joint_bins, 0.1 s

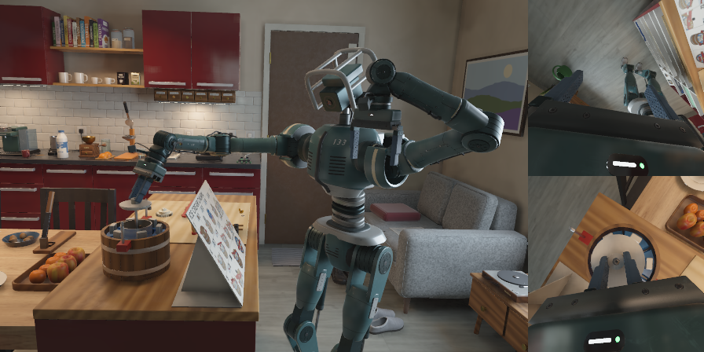R joints 89 33 -79 58 -106 67 17, 711 -266 239, 53 7 -84, 14 -99 0, 27. L joints 155 67 -117 108 -56 115 -137, 323 339 424, 0 0 -100, 0 -100 0, 110. Torso joints 480. Base. Camera 1155 917 564, -62 -76 -20, -78 63 3

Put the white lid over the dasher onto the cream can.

126 128 128 129 127 126 129 33 128 128 128 128 128 128 128 255 128 128 128 128
